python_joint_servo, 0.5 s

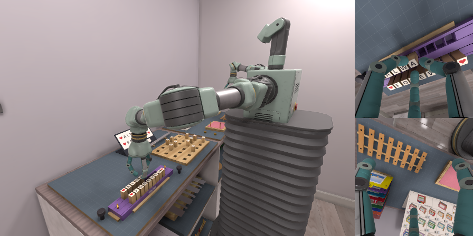R joints 112 64 -105 49 -129 124 30, 471 -641 279, 0 0 -100, 0 100 0, 142, tips 0 -82 147, 71 41 147, -71 41 147. L joints 104 85 -122 104 -121 87 -86, 366 526 85, 0 4 -100, 16 -99 -4, 25, tips 0 20 146, 19 -9 147, -18 -8 146. Torso joints 382. Base. Camera -131 872 492, 62 -73 -28, -77 -64 -2
right.servo_j([1.953, 1.125, -1.831, 0.847, -2.260, 2.162, 0.526])
right.gripper.move(0.142)
right.move_thumb(0.000, -0.082, 0.147)
right.move_index(0.071, 0.041, 0.147)
right.move_middle(-0.071, 0.041, 0.147)
left.servo_j([1.819, 1.475, -2.123, 1.817, -2.108, 1.522, -1.499])
left.gripper.move(0.025)
left.move_thumb(0.000, 0.020, 0.146)
left.move_index(0.019, -0.009, 0.147)
left.move_middle(-0.018, -0.008, 0.146)
torso.move(0.382)
base.move(0.000, 0.000, 0.000)

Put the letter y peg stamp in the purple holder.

left.servo_j([1.746, 1.319, -1.992, 2.039, -2.153, 1.608, -0.413])
left.gripper.move(0.036)
left.move_thumb(0.000, 0.026, 0.146)
left.move_index(0.023, -0.013, 0.147)
left.move_middle(-0.023, -0.012, 0.146)
